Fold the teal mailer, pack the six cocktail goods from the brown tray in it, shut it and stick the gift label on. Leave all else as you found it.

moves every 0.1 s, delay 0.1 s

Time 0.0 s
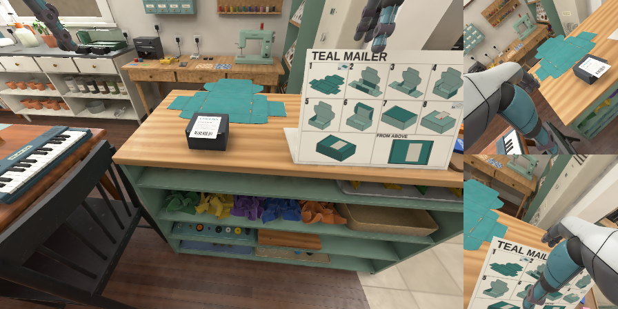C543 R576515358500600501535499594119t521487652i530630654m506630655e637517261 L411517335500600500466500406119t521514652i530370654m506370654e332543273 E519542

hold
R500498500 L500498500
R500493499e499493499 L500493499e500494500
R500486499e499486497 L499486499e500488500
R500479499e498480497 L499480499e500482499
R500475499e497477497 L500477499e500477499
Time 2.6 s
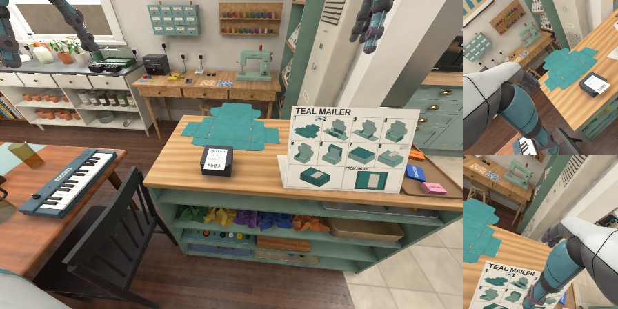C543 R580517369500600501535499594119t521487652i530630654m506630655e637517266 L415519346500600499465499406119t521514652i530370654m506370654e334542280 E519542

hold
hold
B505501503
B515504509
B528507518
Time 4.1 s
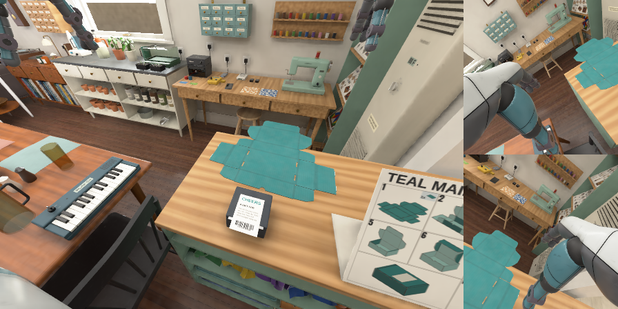C543 R580517369500600500534500594119t521486652i530630654m506630655e637516261 L415519346500600499465499406119t521514652i530370654m506370654e335542278 E519542

B513504508
hold
hold
hold
hold
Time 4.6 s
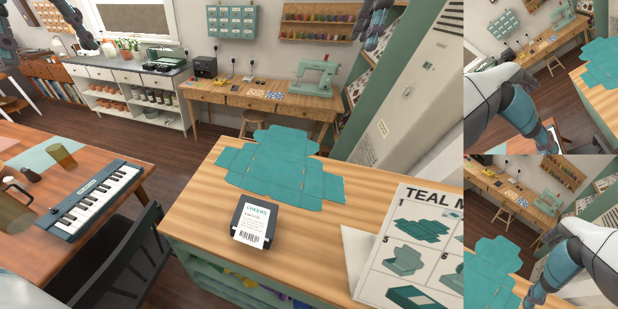C542 R580516369500600500535499594119t521486652i530630654m506630655e637516267 L415519346500600500465500406119t521514652i530370654m506370654e334542281 E519542

hold
hold
hold
hold
hold
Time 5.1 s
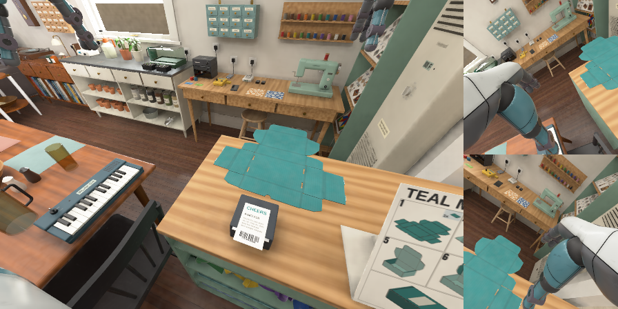C543 R580517369500600500534500594119t521486652i530630654m506630655e637516266 L415519346500600499465499406119t521514652i530370654m506370654e334542280 E519542

hold
E497501
E480508
E454517
E433525
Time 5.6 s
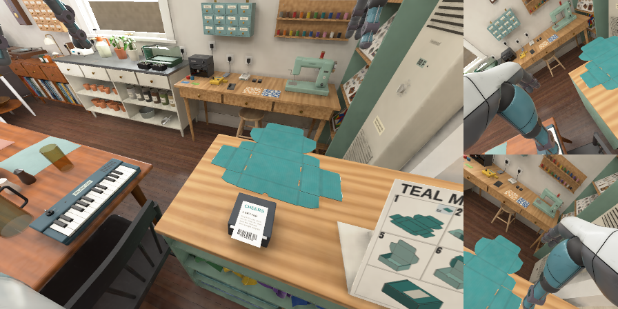C543 R575516372500600500531500595119t521486652i530630654m506630655e635516271 L410519343500600499469499405119t521514652i530370654m506370654e332542274 E517543

E433525
E454517
hold
hold
hold
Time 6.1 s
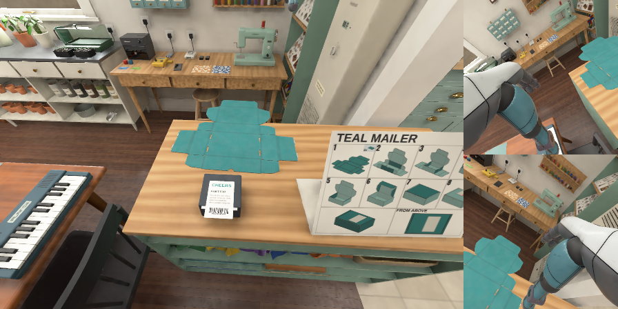C549 R535514388500600500505500600119t521486652i530630654m506630655e619514306 L384517317500600499495499400119t521514652i530370654m506370654e326540230 E502549

hold
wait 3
R499501500
R498501499499500501500
R496503498499499502500
R494504497498499504500e502499498
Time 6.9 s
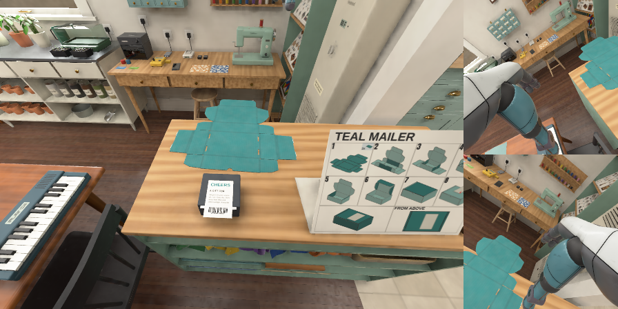C549 R533514388499600500505500600119t521486652i530630654m506630655e619514307 L383516317500600499495499400119t521514652i530370654m506370654e326540230 E502549

R492506496497499505500e503497497
R491506495497499506500e504499497
R489507494496498508500e503500498
R487507492495498509500e505500496
R485509491494499510500e505502497
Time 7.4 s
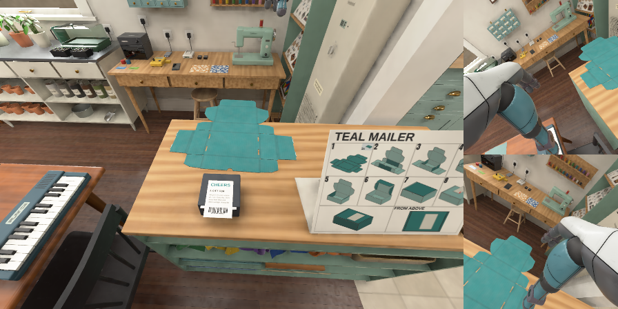C549 R528518385489599494501506600119t521486652i530630654m506630655e621514306 L383517317500600500495500400119t521514652i530370654m506370654e326540230 E502549

R483510489493499512500e505502497 Le500500500
R482506487492499513500e506500495
R481509486490499514500e507502495 Le500500500
R480507485489500516500e507502495
R480506483488501517500e508502494 Le500500500
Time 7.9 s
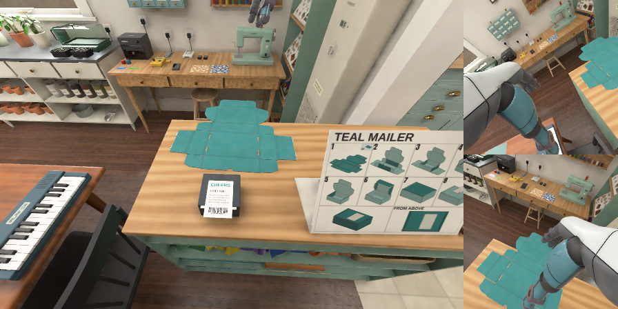C549 R517522378467592480496520598119t521486652i530630654m506630655e623514304 L383517317500600499495499400119t521514652i530370654m506370654e326540230 E502549

R479501482487502518500e509500493 Le500499500
R479501481485503519500e508501493
R479499481483503519500e509502493
R481494482482504520500e509502493 Le500499500
R482490484480506521500e511502491
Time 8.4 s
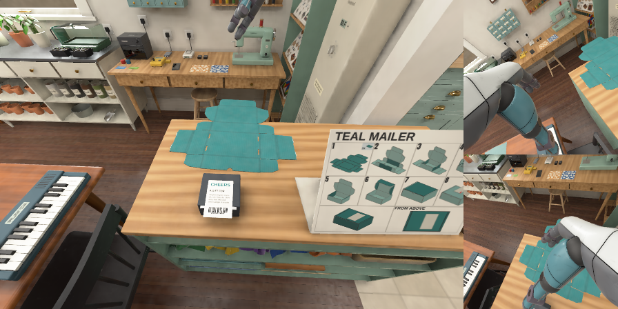C549 R504522367439569460490543590119t521486652i530630654m506630655e627515301 L383516317500600500495500400119t521514652i530370654m506370654e326540230 E502549

R484489486478508522500e511504492 Le500501501
R486483489477509523500e511502491 Le500500501
R489484493475510523500e510504491
R491479498473511523500e510503491 Le500500501
R494475504471513523500e510502491
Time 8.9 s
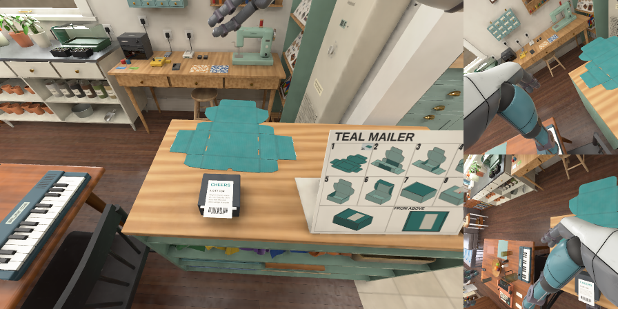C549 R495512361414520454479570569119t521486652i530630654m506630654e632516296 L383517317500600500495500400119t521514652i530370654m506370654e326540230 E502549

R496472513468516524500e509504493 Le500501502
R498466522465518526500e507503494 Le500497497
R501472530462518527500e506507497
R503471532463517527500e503506499
R502478531464514525500e501507502
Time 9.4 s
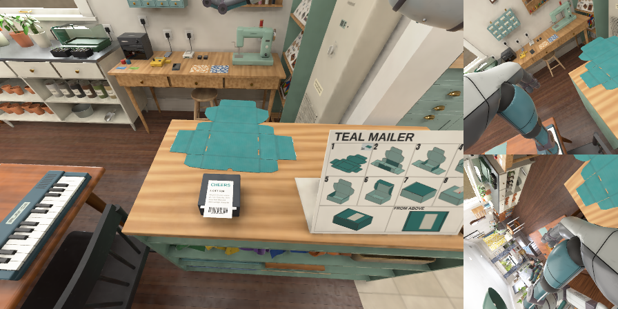C549 R494493373410457488456585528119t521486652i530630654m506630654e636518293 L383517317500600500495500400119t521514652i530370654m506370654e326540230 E502549

R500487529466511524500e499511504
R499492527468510522500e497513506
R499498526469509521500e497513506
R500507526468509519500e495511507
R501516527467508517500e495512507
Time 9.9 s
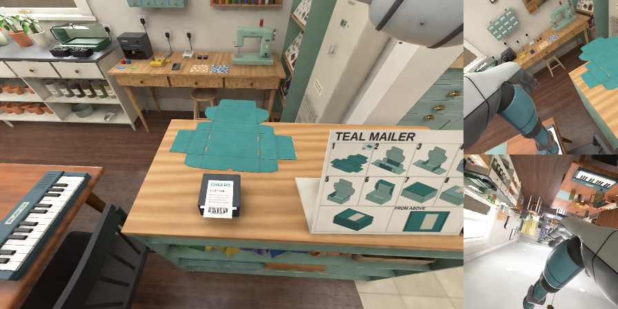C549 R495486389437433538425566493119t521486652i530630654m506630654e635521295 L383516316500600499495499400119t521514652i530370654m506370654e326539229 E502549

R501522526467508516500e495514507
R500530524467508514500e495514507
R499535520467507512500
R499541517466506510500
R497544512466506509500
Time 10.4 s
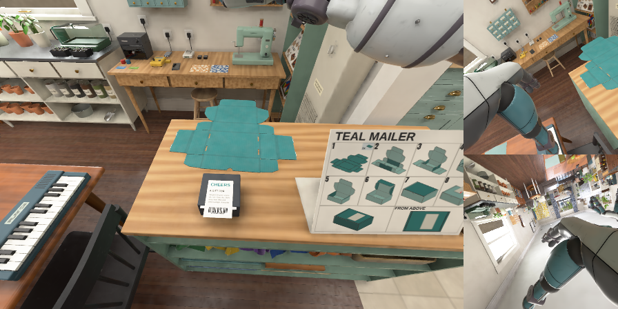C549 R496501404461456581409532474119t521486652i530630654m506630654e632528299 L383516316500600499495499400119t521514652i530370654m506370654e326539229 E502549

R496548506466505507500e495509505
R496550502466505506500e495509505
R498550501466505505500e496508504
R501551502465507504500
R507549502464508503500
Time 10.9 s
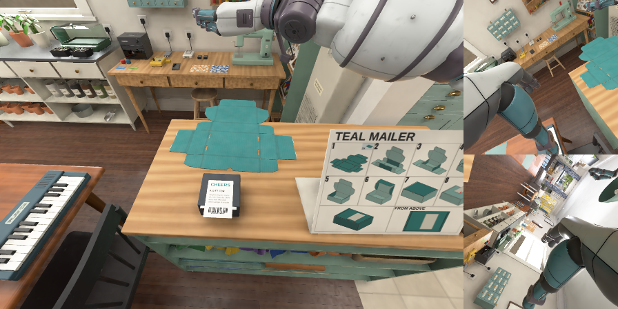C549 R496530407473509596404502473119t521486652i530630654m506630654e630534301 L383516317500600499495499400119t521514652i530370654m506370654e326539229 E502549

R512548501464510502500
R515544500464511502500
R516541497465512502500
R516535493466512501500
R515531489468511500500
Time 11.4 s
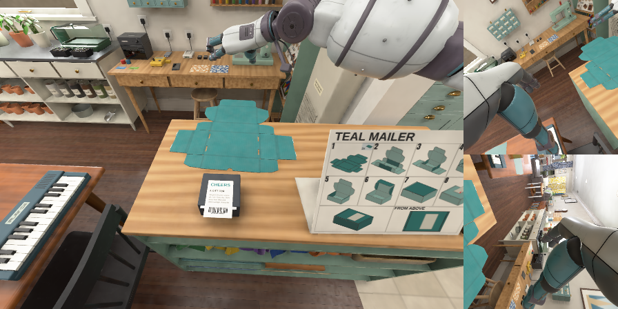C549 R503556406488565575401485497119t521486652i530630654m506630654e628533303 L383516317500600499495499400119t521514652i530370654m506370654e326539229 E502549

R513526487471510500500
R511521486473510500500e497495502
R510517484475509500500e497494502
R509513485478508500500e498495501
R507511485481507500500e497497502
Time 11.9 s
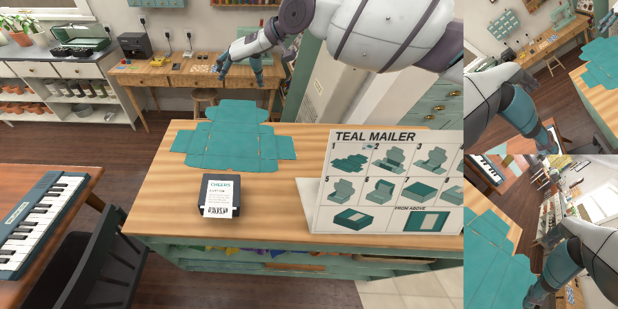C549 R510570397497593536403489521119t521486652i530630654m506630654e626531305 L383516316500600499495499400119t521514652i530370654m506370654e326539229 E502549

R506507487483506499500e498497501
R505506488485504499500e497498502
R503504490488503499500
R503503491491503500500
R502502493493503500500
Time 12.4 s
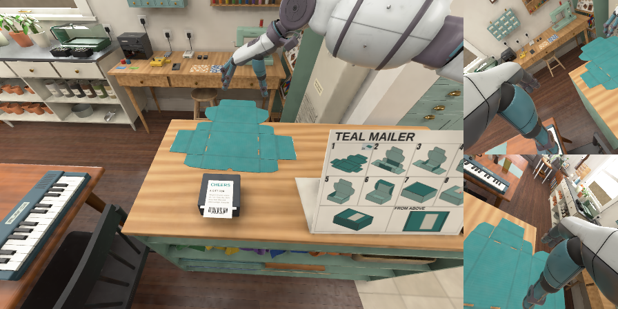C549 R513574389499600510405496532119t521486652i530630654m506630654e625530306 L383516317500600499495499400119t521514652i530370654m506370654e326539229 E502549

R502501496495502500500
hold
R500500500
hold
hold
Lm500501500
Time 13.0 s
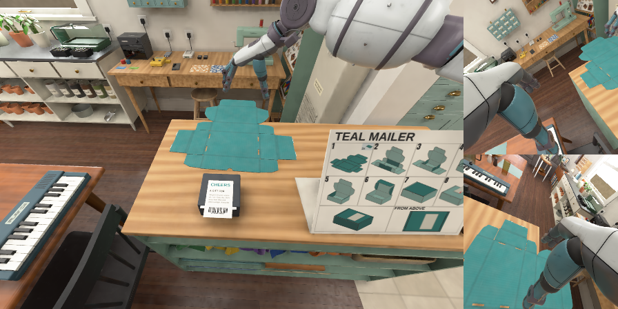C549 R513574387499600504406498535119t521486652i530630654m506630654e625530306 L383516317500600499495499400119t521514652i530370654m506370654e326539229 E502549

Li497500500m500518500
Li494500500m500550485
Li493500499m502567457
Li494500499m503554442
Lm503526455
Li499500500m501507479
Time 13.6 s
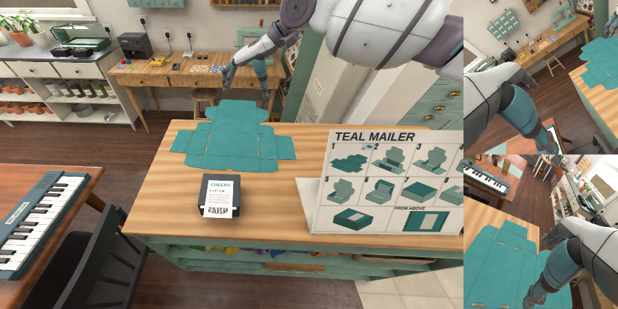C549 R513574387499600504406498535119t521486652i530630654m506630654e625530306 L383516317500600499495499400088t521514652i523371653m507439615e326539229 E502549

Lm500501494
Lm500500498
hold
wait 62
Re499493500
Re500481498
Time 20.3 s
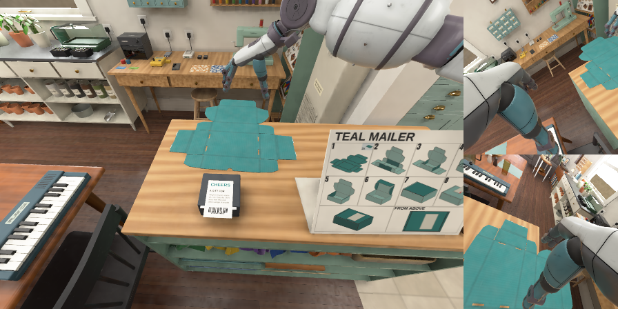C549 R513574387499600504406498535119t521486652i530630654m506630654e625530306 L383516317500600499495499400085t521514652i522371653m509446593e326539229 E502549

Re498469497
Re498468496
Re496466496 Le500499500
Re494470497
Re494467495
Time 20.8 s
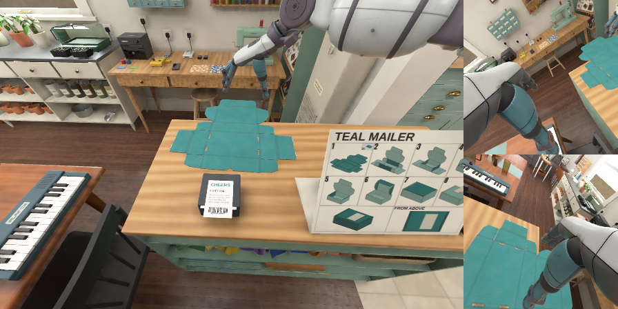C549 R513575387499600504406498534119t521486652i530630654m506630654e623516304 L383517317500600499495499400085t521514652i522371653m509446593e326539230 E502549

Re491467496
Re490469496
Re489470496
Re488473497
Re487472496
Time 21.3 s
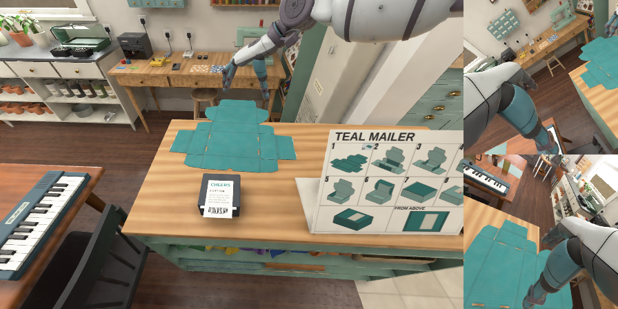C549 R513574387499600504406498534119t521486652i530630654m506630654e619500302 L383517317500600499495499400085t521514652i522371653m509446593e326539229 E502549

Re485472496
Re486475496
hold
hold
hold
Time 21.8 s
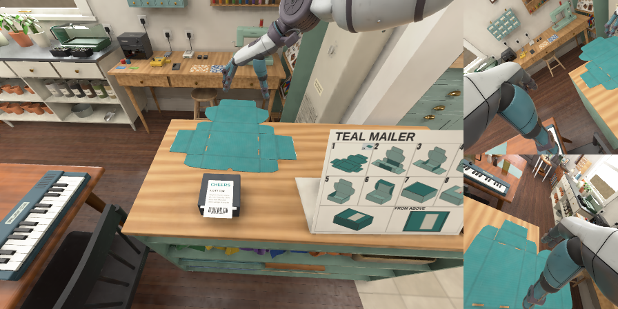C549 R513574387499600504406498534119t521486652i530630654m506630654e613487300 L383516317500600500495499400085t521514652i522371653m509446593e326539229 E502549

hold
hold
hold
hold
hold
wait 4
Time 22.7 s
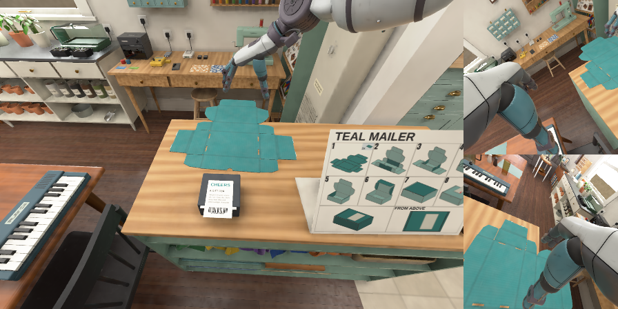C549 R513574387499600504406498534119t521486652i530630654m506630654e613487300 L383516317500600499495499400085t521514652i522371653m509446593e326539229 E502549

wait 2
R500504500t500502501i500498501m500497500 L519511506500500499500t500497501i500509502
R500508500t500506501i500494501m500494500e502509504 L537523512501501499500t500494502i500513502
R500511501t500509501i500491501m500491500e503511504 L546528515501501499500t500491501i500514501
R500512501t500510501i500490500m500489500e503511504 L547527515501501498500t500490501i500512500
R499511500t500510500i500490500m500489500e503511504 L546527515502500497500t500489500i500510500
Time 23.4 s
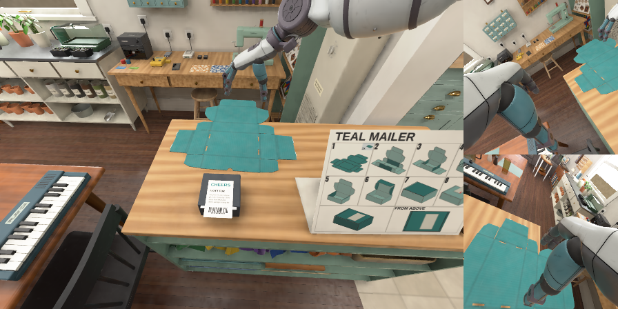C549 R513578387499600504406498534108t522494653i530621655m506623654e614490301 L398525321501600500494500400070t522506654i522385655m509446593e326534228 E502549

R499510500t500511500i500490500m500489500e504513504 L545528514502500497500t500490500i500510498
R499511500t500511500i500490500m500489500e504512503 L545528514502501497500t499490500i500511492
R500510500t500511500i500489500m500489500e503511503 L547528515502501497500t500490499i502511486
R500511500t500511500i500489500m500489500e502509503 L547527515502501497500t500491496i502509483
R500511500t500510500i500489500m500489500 L547527515502501497500t501490490i501503492
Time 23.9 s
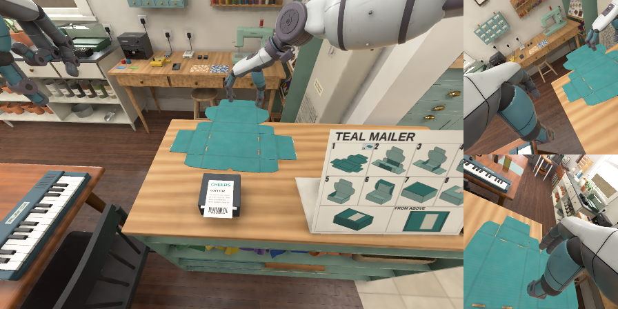C549 R513583387499600504406498534075t522510653i530605655m506605654e615496303 L422540328504600501493502400045t521490653i523404644m509446593e330510228 E502549

R500510501t500510500i500489500m500489500 L546527515502501496500t502490485i501502495
R499511501t500509500i500489500m500489500 L545528515502501496500t502491487i500501500
R499511501t500509500i500495500m500494500 L546528514502501497500t500491500i501507496m500500498
R499510500t500508500i500495500m500495500 L546528514502501497500t499503504i500500499m499500500
R500510500t500503500i500496500m500496500 L547528515502501497500t500500495m500500501e533471547
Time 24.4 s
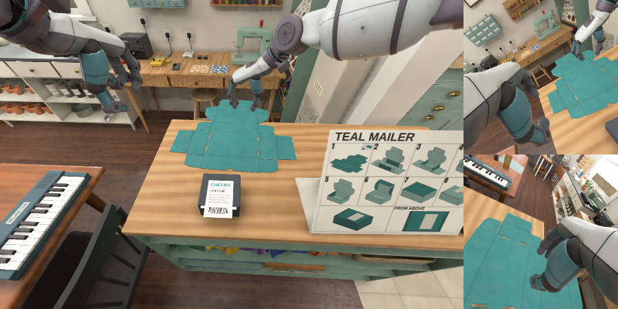C549 R513589388499600504406498534046t522525653i530590655m506591654e615500305 L447555336507600503492504400027t523476641i525410635m509446592e344482242 E502549

R500511500t500503500 L547528515502501497500m500500501e534478550
R499511500500500499500t500506499i500495499m500497499 L547528515502501497500e536483552
R499510500t500501500i500499500m500499500 L546528515502501497500
R499510500t499500500i500501500 L546528514502501497500
R500511500t500498500e498504503 L546528514502501497500
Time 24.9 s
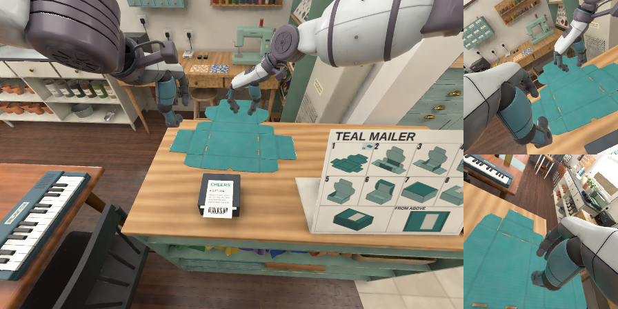C549 R512594387500600504406499534035t522530653i530585654m506586654e614501306 L471569343511599505491506401029t524476634i524407635m508446593e364468268 E502549

R500511500e498504503 L543529513502501497500
R499511501e498505503 L536531511502501497500e528517547
R499518500e498509504 L525535508e513534543
R499524500e498511505 L516538505e499550539
R499528499e498514506 L507542502e489562534
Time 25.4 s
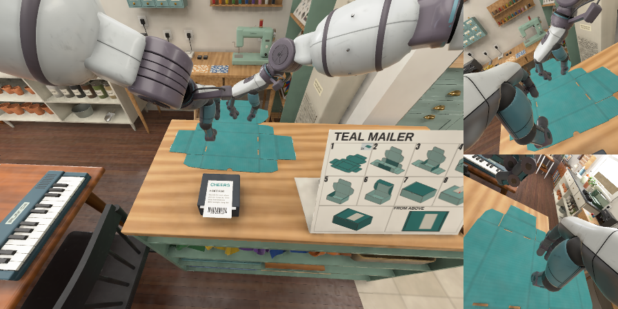C549 R512602388500600504406499534038t522529653i530587655m506586654e613505308 L489586348514599507490508401030t524476634i524407635m508446593e380474294 E502549

R499526500e498513506 L502543501e485564527
R500527500e498514506 L500544500e484564521
R500527500e497514506 L500543500e492555517
R500521500e498512504 L500539500e498538513
R501515500e499508503 L501535500e502527511
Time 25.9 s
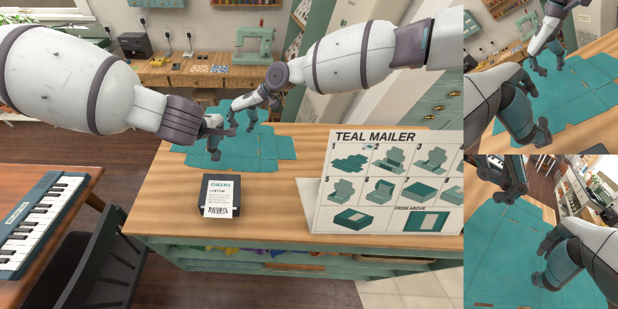C549 R512616388500600504406499534038t522529653i530587655m506586654e612512311 L490608349514599507490509401030t524476634i524407635m508446593e376505307 E502549

R501512499e499506503 L501532499
R500512499e499506503 L500530499
R500507500e499504502 L499519500
R500503500
hold
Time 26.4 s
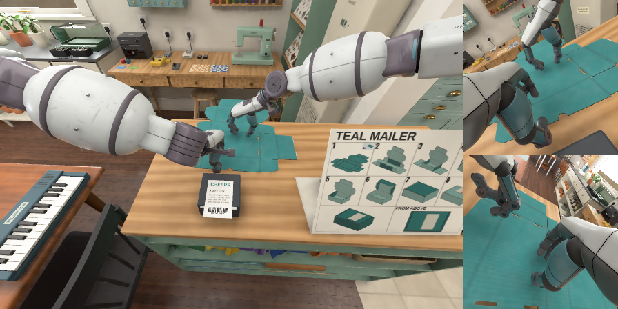C549 R512621387500600504406499534038t522529653i530587655m506586654e611515312 L490621348515599507490509401030t524476634i524407635m508446593e377516312 E502549

hold
R500500500
hold
hold
R500500501
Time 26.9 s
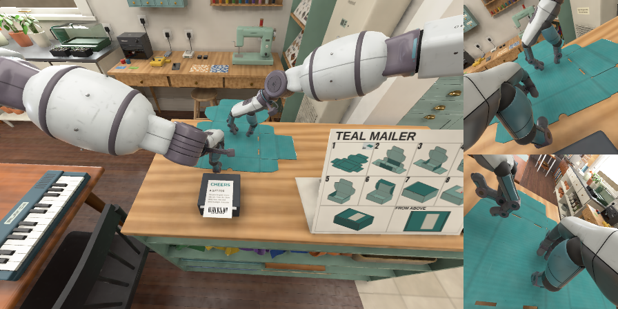C549 R512621387500600504406499534038t522529653i530587655m506586654e611515312 L490621348515599507490509401030t524476634i524407635m508446593e377516312 E502549

hold
R500500500
hold
hold
R500503500 L500509500
R500506500 L500517500
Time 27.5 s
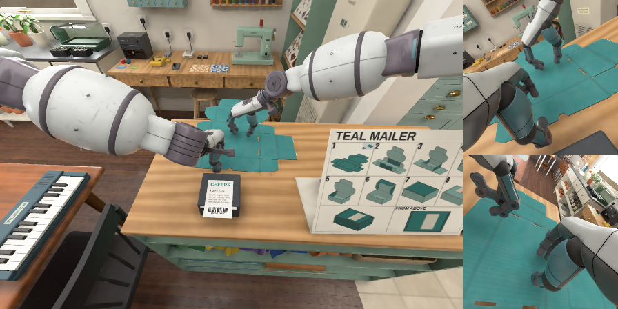C549 R512621388500600504406499534038t522529653i530587655m506586654e611515312 L490621349515599507490509401030t524476634i524407635m508446593e377516312 E502549

R500508500 L500522500
R500507501 L500519501
L500512500
hold
hold
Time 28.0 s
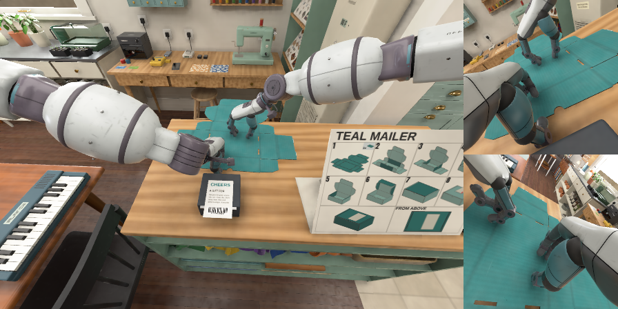C549 R512624388500600504406499534038t522529653i530587655m506586654e611517312 L490630348515599507490509401030t524476634i524407635m508446593e379522314 E502549

R500500499 L500500500
hold
hold
hold
hold
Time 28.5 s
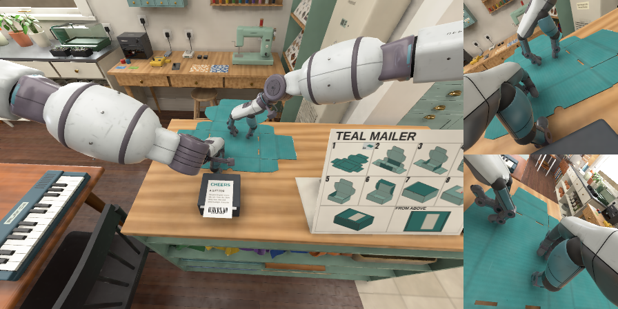C549 R512624388500600504406499534038t522529653i530587655m506586654e611517312 L490630348515599507490509401030t524476634i524407635m508446593e379522314 E502549

hold
R500501500
R500504500
R500507500
R500509500
R500512500 L500501501
R500515500t500501501
